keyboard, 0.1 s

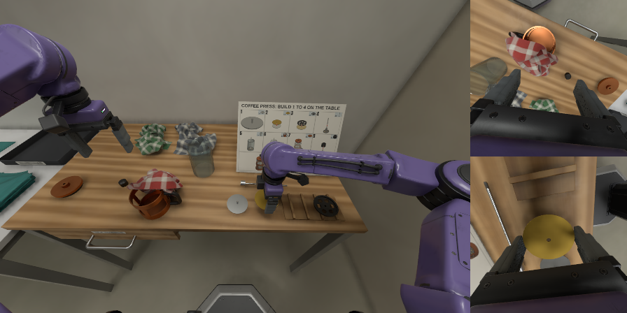R 115 504 291, 0 100 0, -1 0 -100, 86. L -339 281 309, 0 100 0, -98 0 -18, 94. Base. Head 0 45. Camera 1403, 0 71 71, 100 0 0

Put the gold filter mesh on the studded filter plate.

R> a13 f1 w1 x3
